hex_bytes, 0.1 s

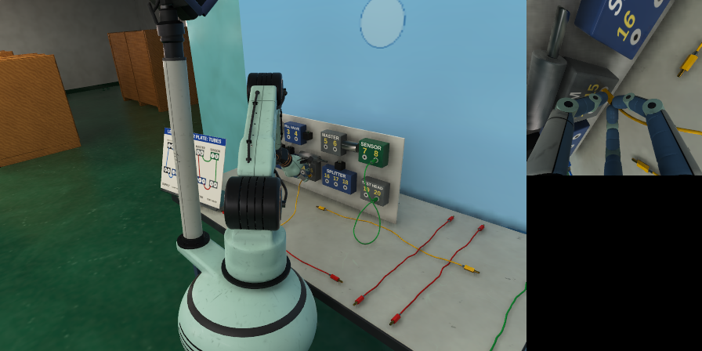R 135 627 1345, 54 71 46, -53 71 -46, 7, tips 0 -19 147, 7 1 142, -8 1 142. Base. Camera 738, -3 41 91, 100 7 0

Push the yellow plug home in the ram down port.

7FC8017C9800800800C238008008008108128067E982180C800800800
